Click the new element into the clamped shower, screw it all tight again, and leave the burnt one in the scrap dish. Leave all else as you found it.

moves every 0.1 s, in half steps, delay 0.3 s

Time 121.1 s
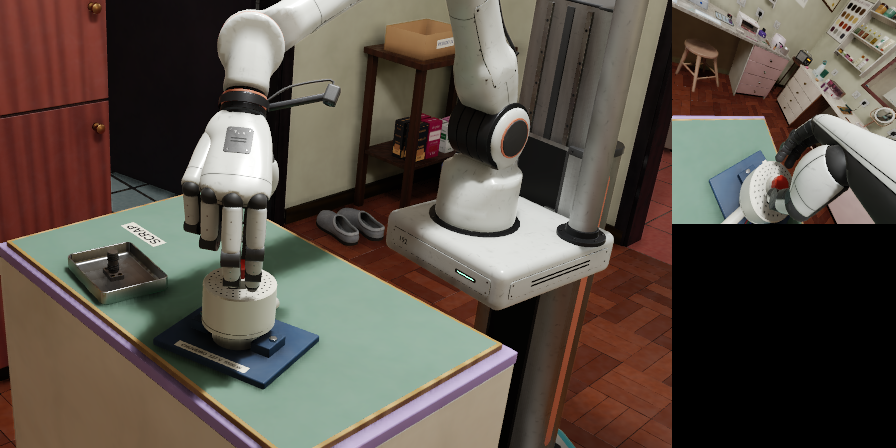C524 R480626502499600500500500400046t522531677i534597678m509597678r486557594l470555585e549531602

R506498526501470497500t498502499
R478498537499470498500
R460498529499472498500t498499500
R456500513501474497500t499499500
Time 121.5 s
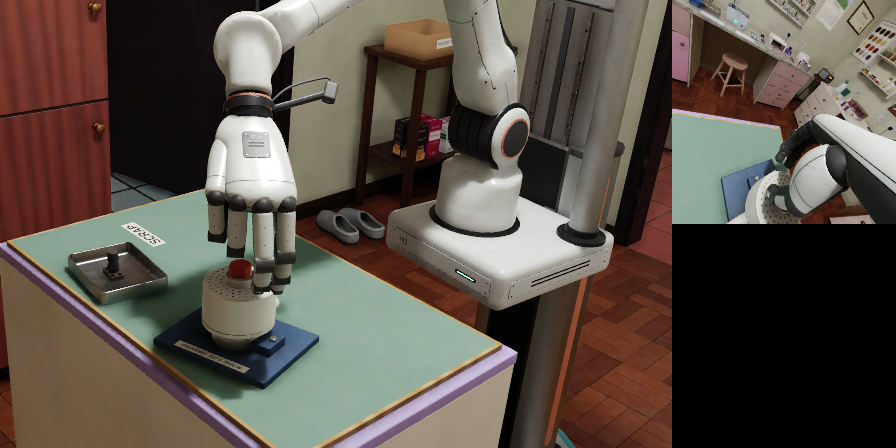C524 R486626502499600500523500403040t524536677i534597678m509597678r486557594l470555585e547532600

R471502503502484499500
R488500503
hold
R499498503500500500500
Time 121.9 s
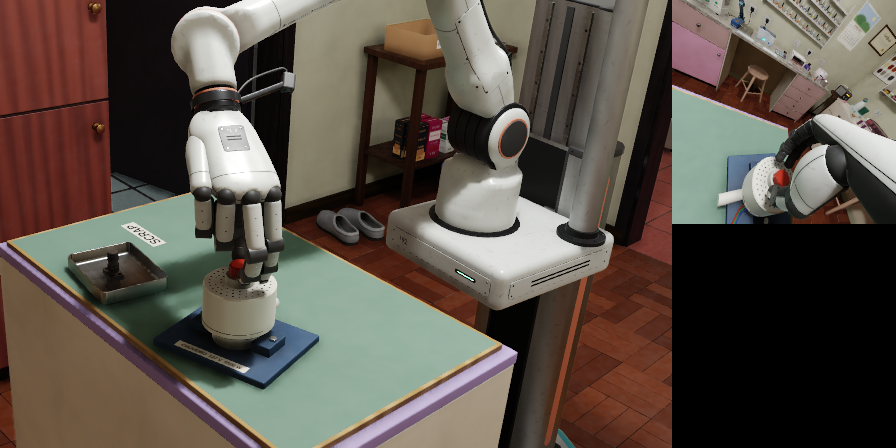C524 R478626506500600500542500409041t522536677i534597678m509597678r486557594l470555585e539537597

hold
hold
hold
R499498503497500499500t500503500i500496500m500498500
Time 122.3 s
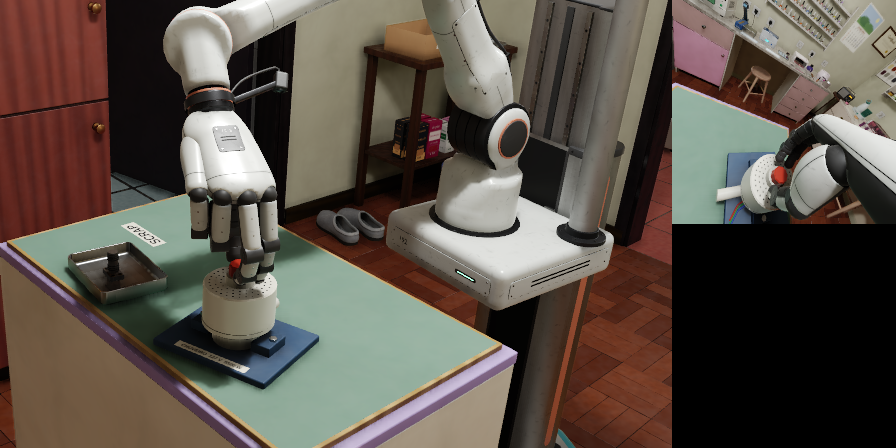C524 R478626506500600500543500410041t522536677i534597678m509597678r486557594l470555585e538538596

R495500504t500505500i500494500m500495500
R495502504495500498500i500494500
R499500503495500498500t499504500i500494500m500495500
Rt499504500i500494500m500495500
Rt500504500i500499500m500495500
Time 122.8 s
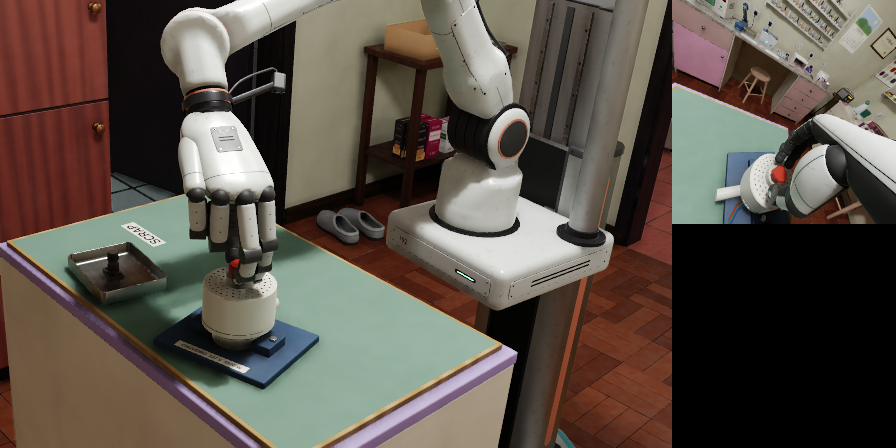C524 R477626506500600499543499410035t522538677i534594678m509595678r486557594l470555585e537538596

Rt500504500m500495500
R501498502500504500500t500499500m500495500
R501498504500524500500t501506498i499493498m500497498r500500499l500500499
R501498504500546500500t502521493i498487496m499491495r500501496l500501497
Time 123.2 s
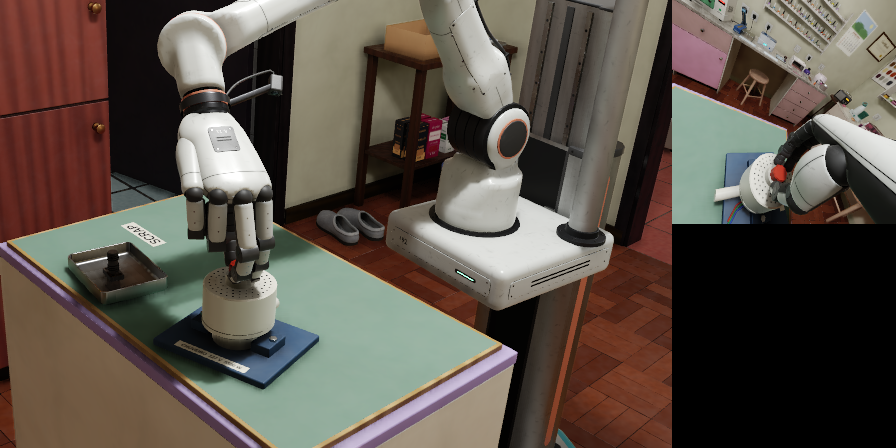C524 R477627506501600497543496410025t521543677i534589679m509589678r486557594l470555585e536538596

R504498505500562500500t504533488i497482494m499485492r500500496l501501496
R503496503499572503500t505536487i497481494m499483493r500500496l501501496
R503496503499568503500m499483492r500500496l501501496
R503496503499558503500r500500496
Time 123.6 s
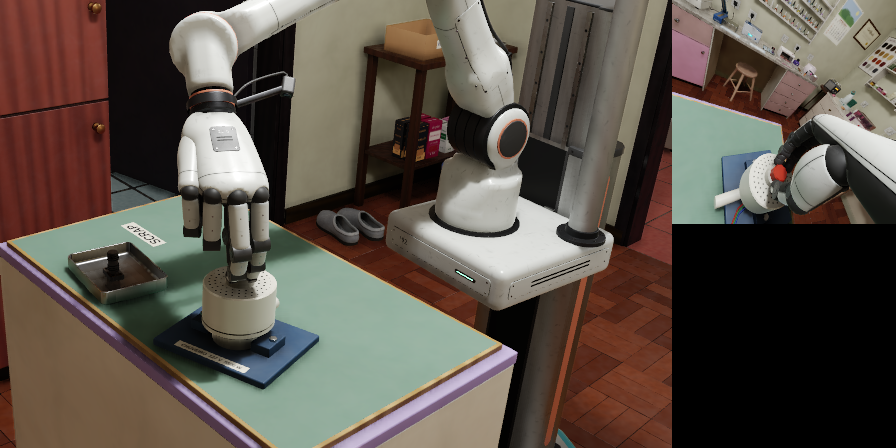C524 R477627506501600497532497405023t521544676i534589678m509588678r486557593l470555584e541535599

R503498503501552502500t507534487m499483492r500501496l501501497
R503498503501548502500r500501496l500501497
R503498501501542502500
R503498501503536501500i496481493r499501496l500501497
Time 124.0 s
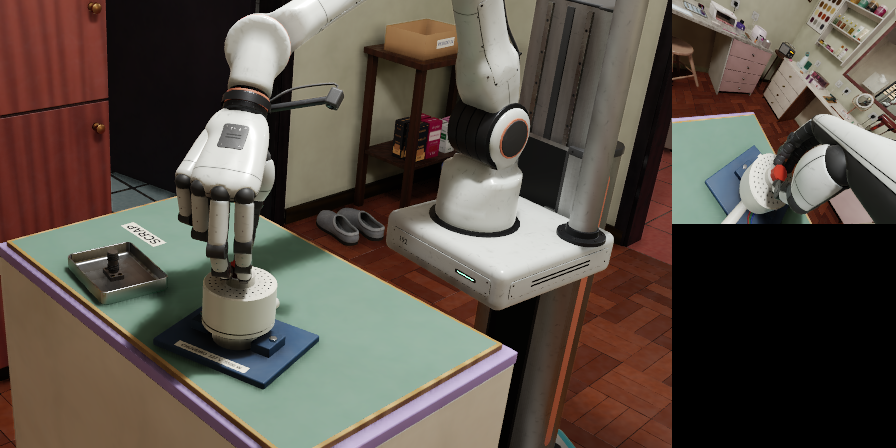C524 R477627506500600496478496403020t519546676i534587678m508587678r486557587l470557579e553529606

R503498501503534501500
R503498501501534502500t508534487r499501497l500501497
R501498502501532502500r500502498
R501498502501522502500
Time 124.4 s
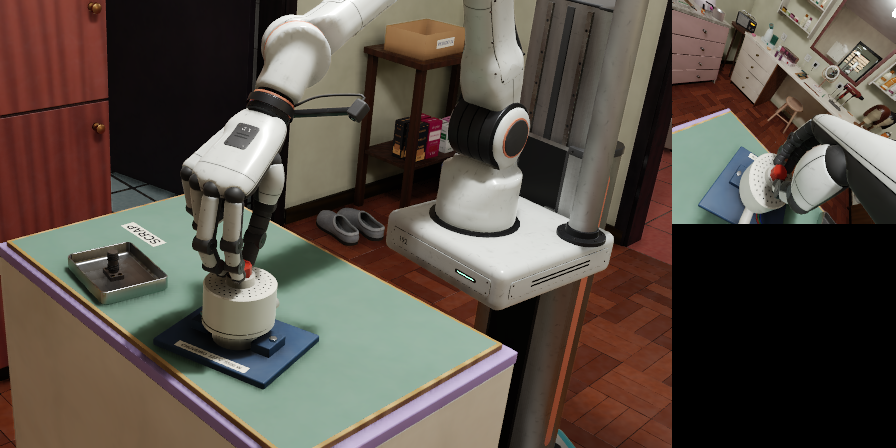C524 R477627507498600496447496415020t519546676i534587678m508587678r486558583l469558575e559527609

hold
Rt508532488m500484493r499502499
Rt507525492i497484495m500487495
Rt507529490i497483494m500486494
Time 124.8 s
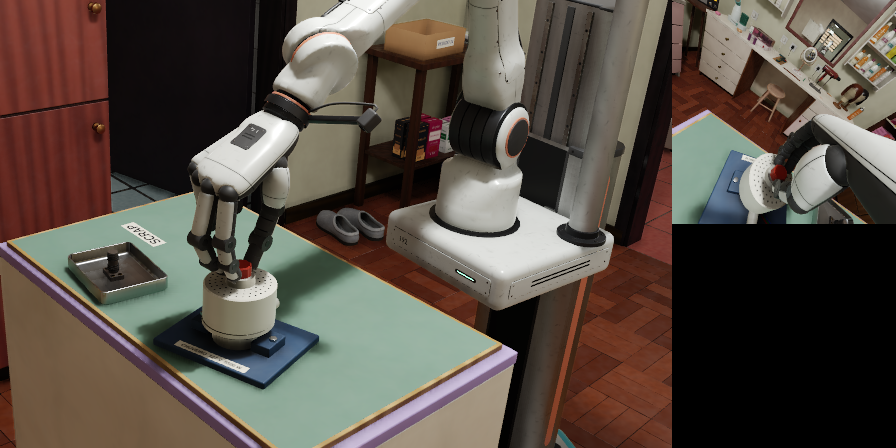C524 R477627507497600497430495429020t519546676i534587678m508587678r486560580l469559572e561526609

Rt507533488i497481493m500485493
Rt507534487i497480493m500484492
Rt507533487
R501498502501506497500t506526491i497484494m500488494
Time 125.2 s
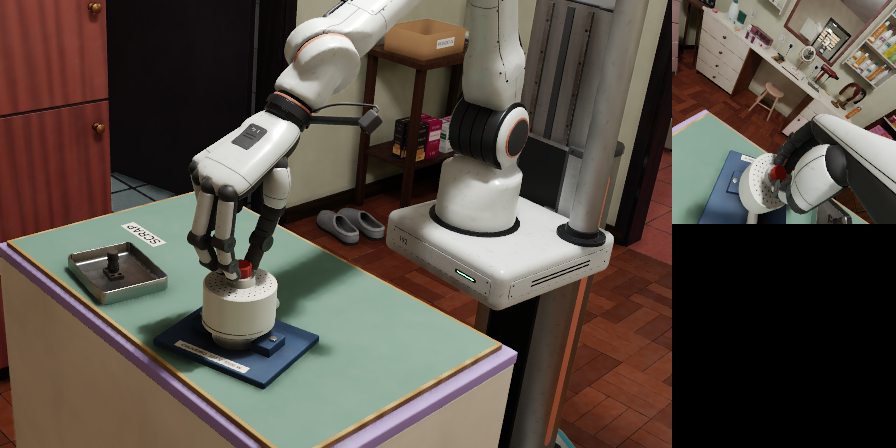C524 R477627507496600497430495429021t520546676i534588678m508587678r485561579l469559572e561526609

R503498501501520497500t506529490i496483494m499486494
R503498501500532500500
R503498501500540500500t507531489i496482494m499485493
R503498501500546500500t508535487i496480493m500484492
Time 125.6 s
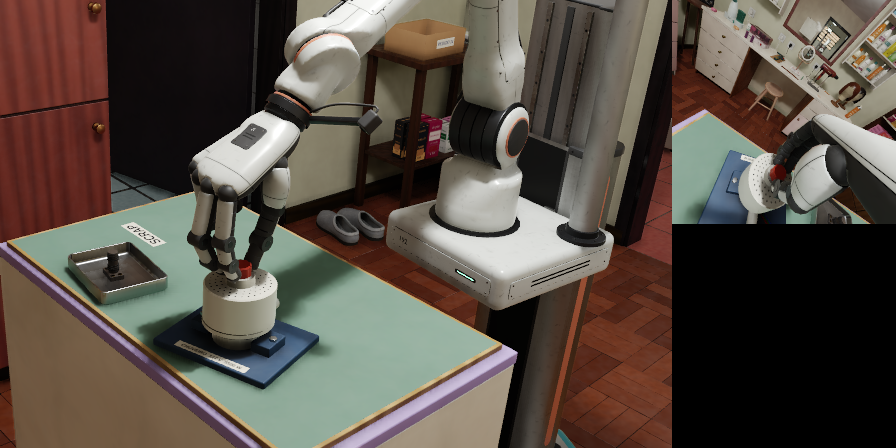C524 R477627507496600497430495429020t520546676i535587678m509587678r485561579l469559572e561526609

R502498499501546502500
R500498500503542501500
R500496500502526499500
hold
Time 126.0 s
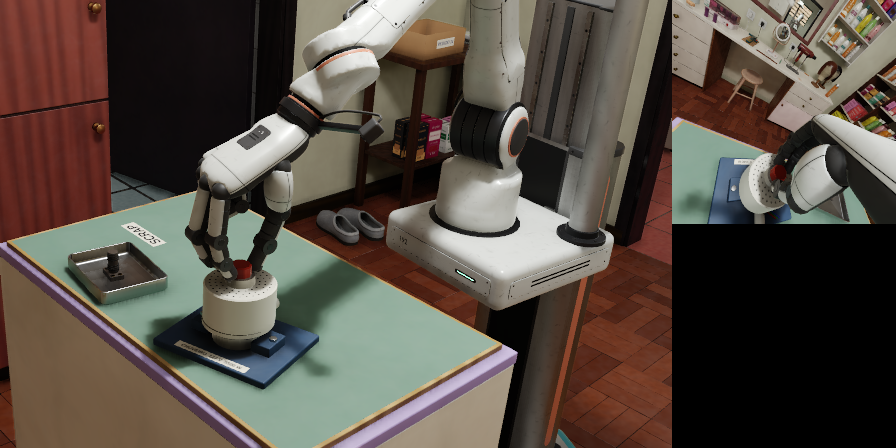C524 R477627507497600498412496453020t520546676i534587678m508587678r485561579l469559572e562527607

hold
R499498503500518500500
R501498502500536500500
R501498502500546500500
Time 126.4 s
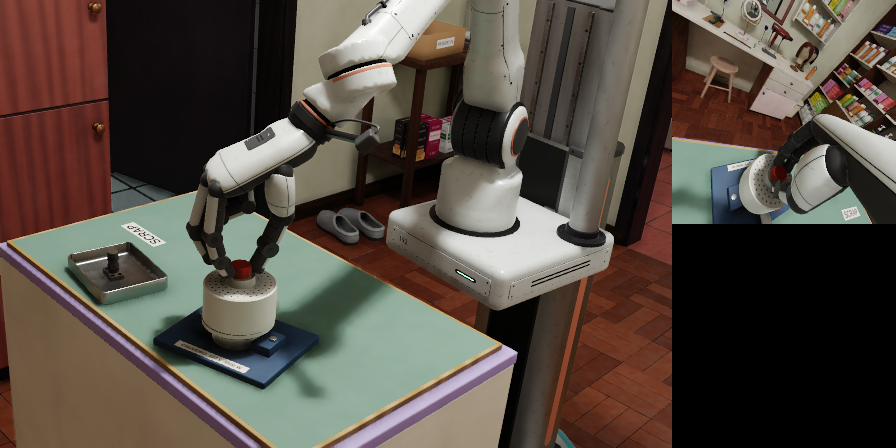C524 R478627506496600499404496472021t519545676i534587678m509587678r485561579l469559572e562528604

R501498502502550499500
R501498502502548499500t511535487
R501498504502540499500t512531489i497484494m498483492
R500498504501524497500t514535487i497482493m498481491
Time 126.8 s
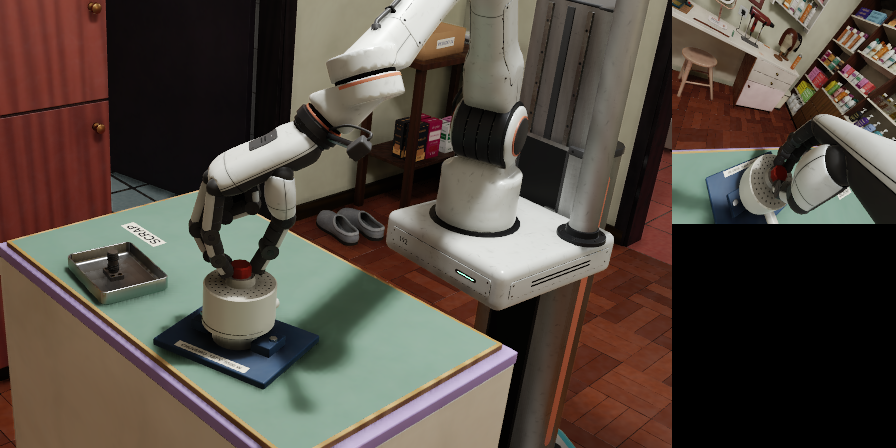C524 R478627506495600499400495493020t518546676i534586678m510588678r485561579l469559572e561529599

hold
Rt514535487i496482493
hold
hold
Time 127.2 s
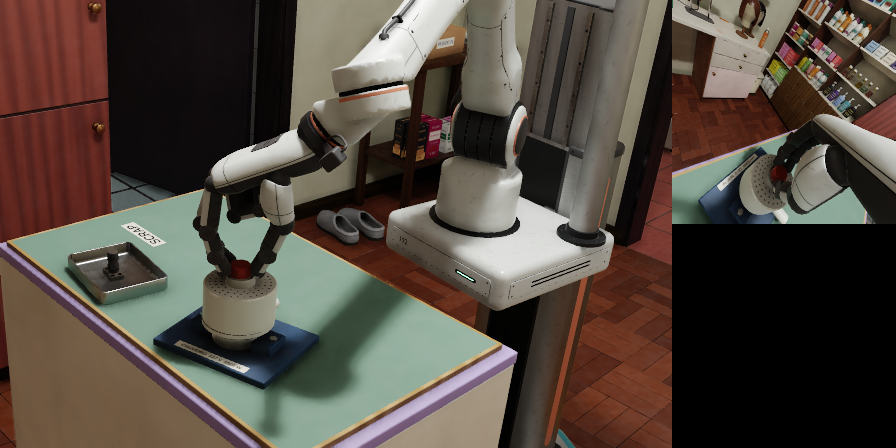C524 R478627506495600501402495521020t517546676i535586678m509588678r485561579l469559572e558532592

R501496504500508500500
R501496504500516500500
R501498502500520500500t515535487i495481493
R501498502500520500500
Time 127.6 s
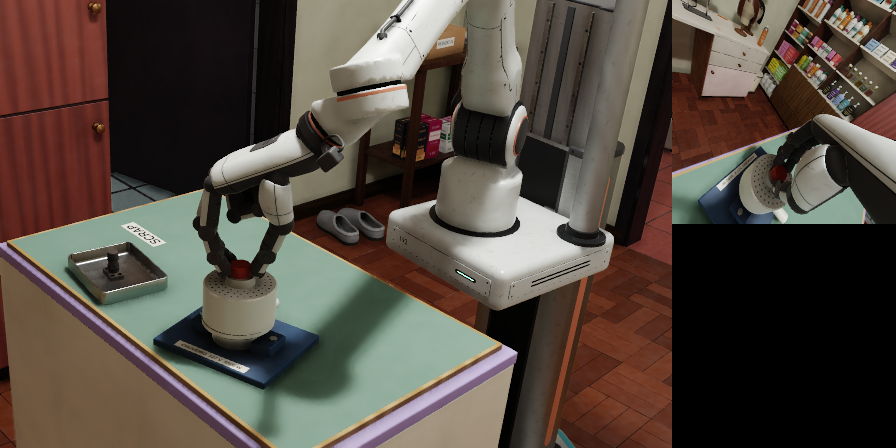C524 R478627506496600501402496521020t518546676i535586678m509588678r485561579l469559572e558532591

hold
hold
hold
R500496504499520498500
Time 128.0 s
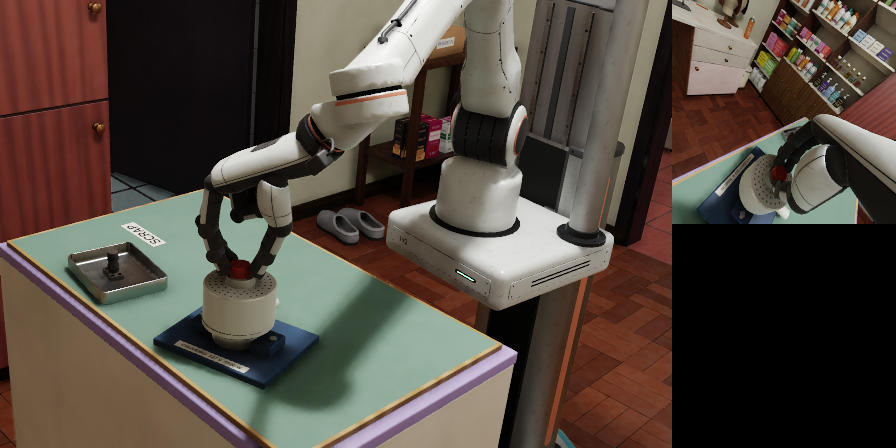C524 R478627506495600502406495533020t518546676i534586678m509588678r485561579l469559572e557534588

R500496504497538499500
R501498502500544500500t515535486
R501498504500540500500
R501498504499526498500
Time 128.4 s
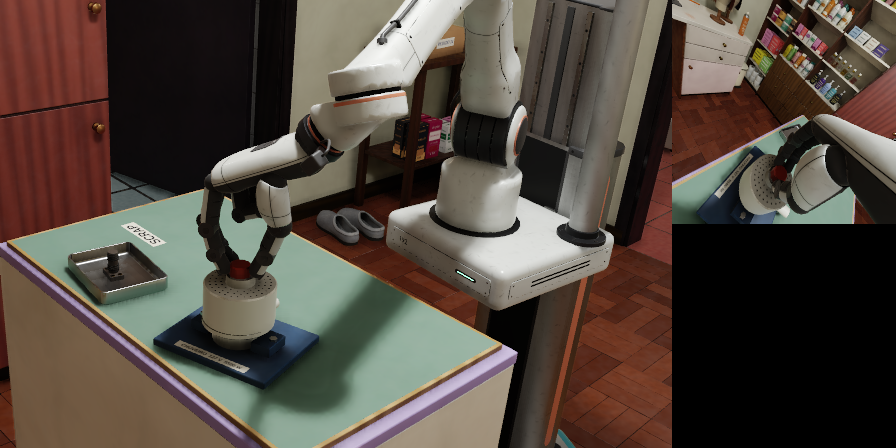C524 R478627506496600502408495539020t518545676i533586678m509588678r485561579l469559572e556535586

Rt518535486
hold
hold
hold
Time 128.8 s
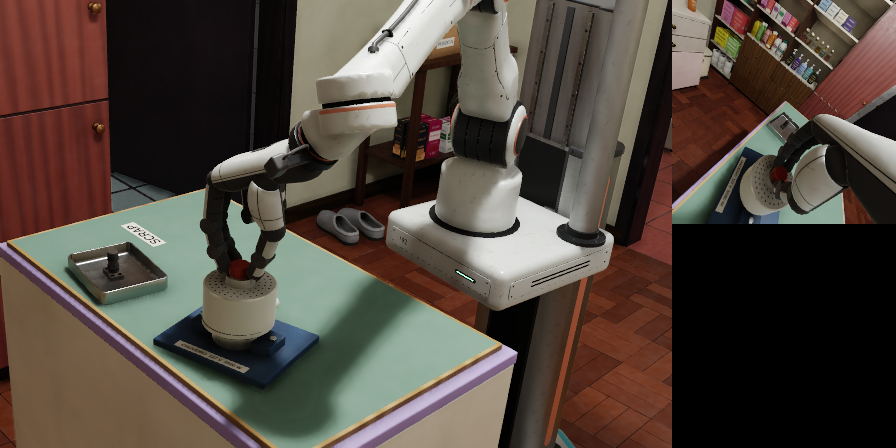C524 R478627506496600502421495561020t516546676i533586678m509589678r485561579l469559572e553540579

Rt519535486
R500496504500504500500
R500496504500510500500
R501498502500516500500
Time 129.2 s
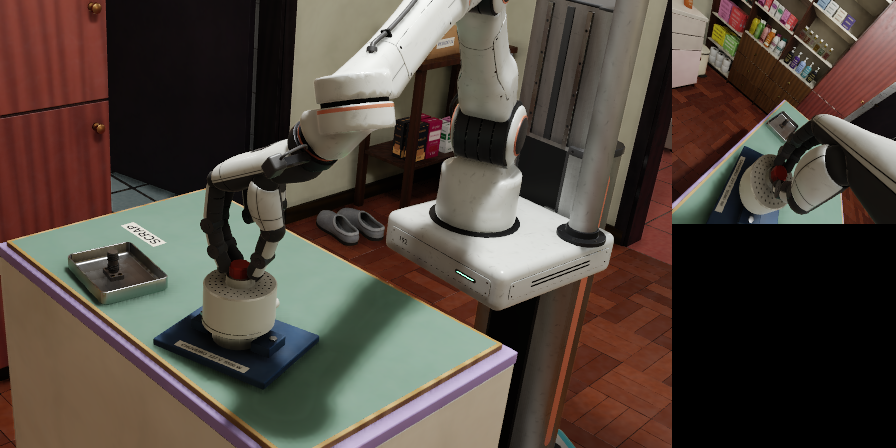C524 R478627506496600503421496562020t518546676i534586678m509588678r485561579l469559572e553540579

R501498502499520498500
R501498502499520498500
hold
R501498504500506500500
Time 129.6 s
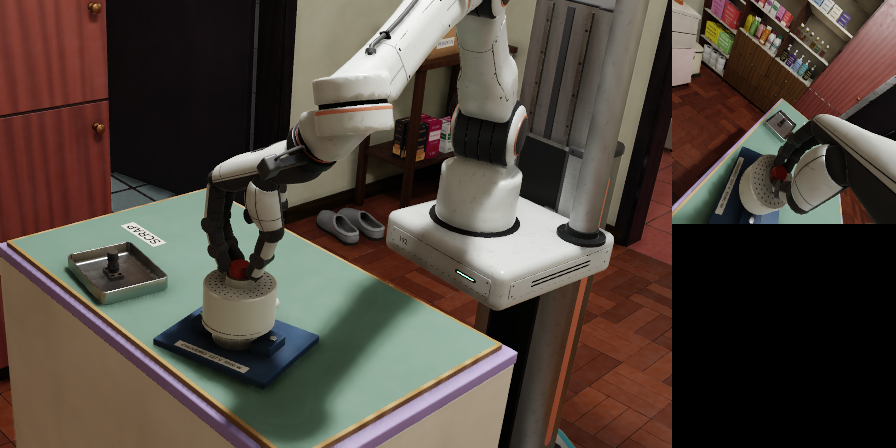C524 R478627506496600503425495566020t519546676i534586678m509588678r485561579l469559572e552542577

hold
hold
R500496504497512499500t519535486i496480492
R500496504497520499500
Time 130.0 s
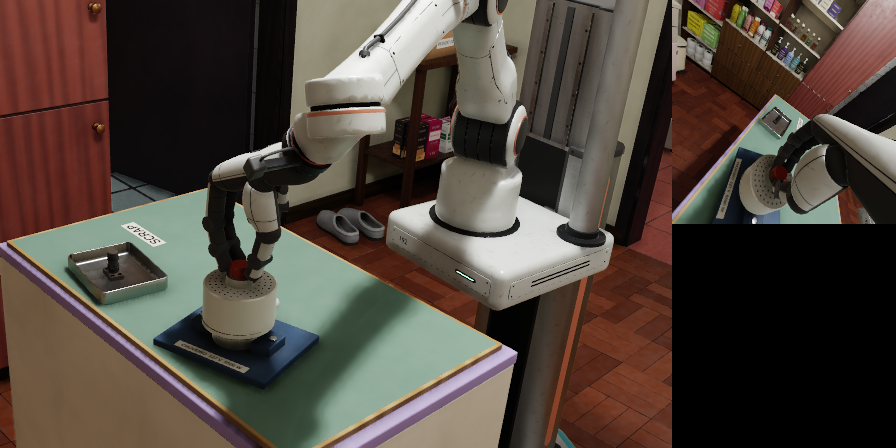C524 R478627506497600504430495571020t518546676i534586678m509588678r485561579l469559572e551544575

R500496504500522500500
R501498504500520500500
Rt521536485
R501496504499508498500
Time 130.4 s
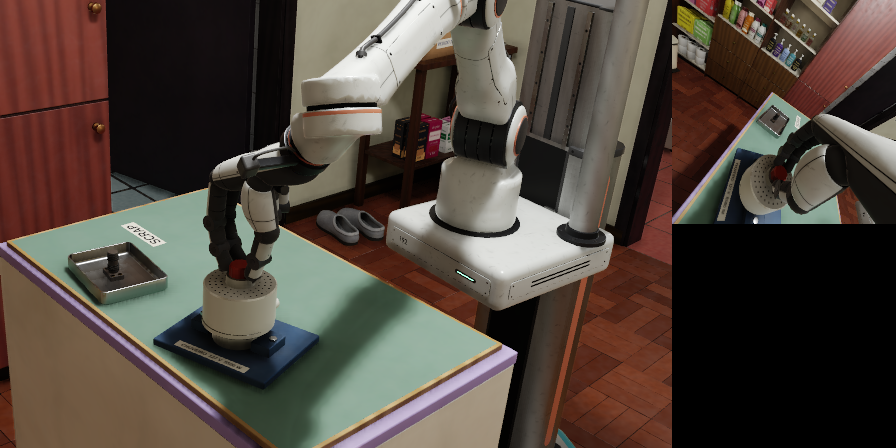C524 R478627506497600503435496576020t518546676i534586678m509588678r485561579l469559572e550545573

hold
hold
R501496504498512501500
R501496504498520501500
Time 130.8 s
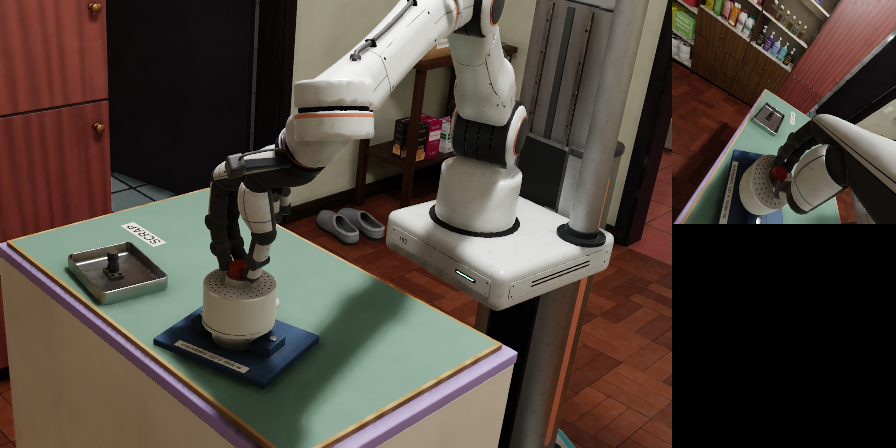C524 R478627506497600504441495580020t518546676i534586678m509588678r485561579l469559572e549547571

R501496504500522500500
R501498504499520498500
R501498504499514498500
Ri496480492m498480490
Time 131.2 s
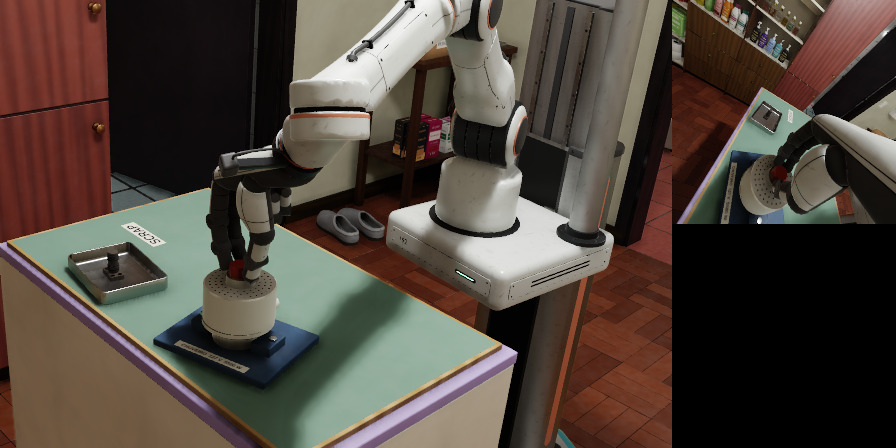C524 R478627506497600504444495583020t518546676i534586678m509588678r485561579l469559572e548549570

hold
hold
R500496504498512501500
R501496504498520501500
